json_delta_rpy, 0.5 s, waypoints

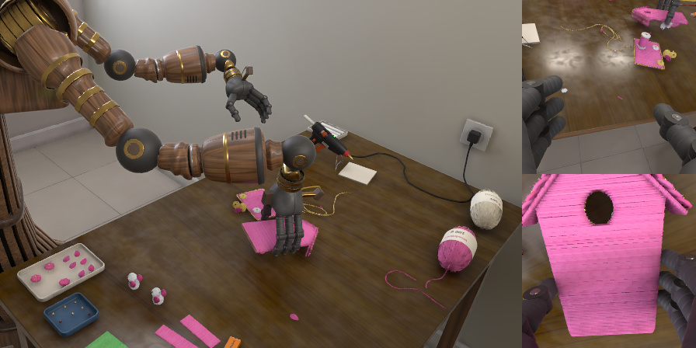R 545 -598 59, -8 8 -99, 0 -100 -8, 98, tips 0 -60 145, 23 56 147, 0 55 147, -23 56 147. L 682 -110 126, 9 -88 -47, -98 -15 9, 90, tips 0 54 145, 23 -53 147, 0 -53 147, -23 -53 147. Camera 69 -1421 814, 39 76 -53, 91 -40 9

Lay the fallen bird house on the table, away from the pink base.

{"right": {"position": {"x": 0.3, "y": -0.3, "z": -13.0}, "rotation": {"roll": -0.1, "pitch": 0.0, "yaw": 0.0}, "grip": 0.65, "thumb": {"thumb_x": 0.0, "thumb_y": 6.1, "thumb_z": 0.8}, "index": {"index_x": 0.0, "index_y": -4.1, "index_z": 0.0}, "middle": {"middle_x": 0.0, "middle_y": -5.1, "middle_z": -0.1}, "ring": {"ring_x": 0.0, "ring_y": -4.1, "ring_z": 0.0}}, "left": {"position": {"x": -0.1, "y": 0.0, "z": 0.0}, "grip": 0.72, "thumb": {"thumb_x": 0.0, "thumb_y": -0.2, "thumb_z": -0.4}, "index": {"index_x": 0.0, "index_y": -0.4, "index_z": 0.0}, "middle": {"middle_x": 0.0, "middle_y": -0.4, "middle_z": 0.0}, "ring": {"ring_x": 0.0, "ring_y": -0.4, "ring_z": 0.0}}}
